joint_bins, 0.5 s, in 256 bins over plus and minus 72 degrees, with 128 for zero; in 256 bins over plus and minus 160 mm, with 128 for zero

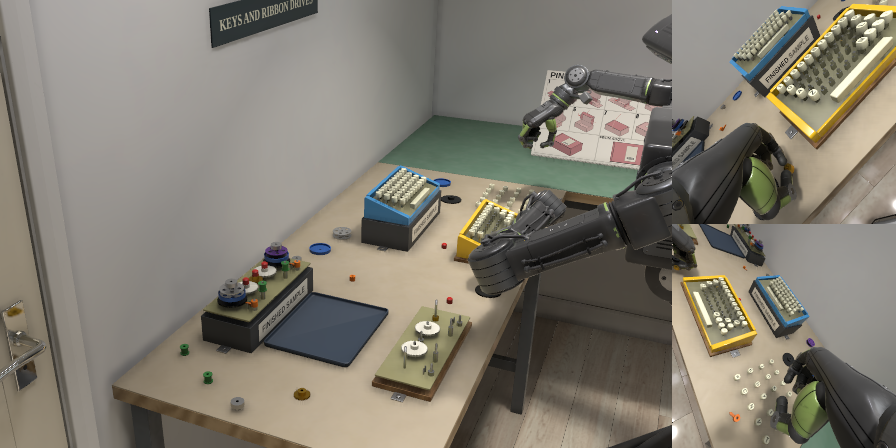R joints 88 97 -87 84 117 -65 -49, 385 -559 994, 1 0 -100, 86 50 1, 10, tips 17 29 106, 17 65 108, 6 43 74, -10 40 66, -21 39 59. L joints 60 10 -92 113 23 -92 85, 370 -75 842, 0 1 -100, -97 25 1, 2, tips 18 -32 108, 19 -55 109, 6 -44 65, -10 -42 57, -22 -41 52. Torso joints 425. Base. Camera 87 1541 1687, 36 -84 -41, -92 -40 0

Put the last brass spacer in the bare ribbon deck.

128 128 128 128 128 128 128 27 128 128 128 128 128 128 128 128 128 128 128 128 128 128 128 137 162 133 151 140 139 115 1 128 128 128 128 128 128 128 128 128 128 128 128 128 128 128 128 128 128 128
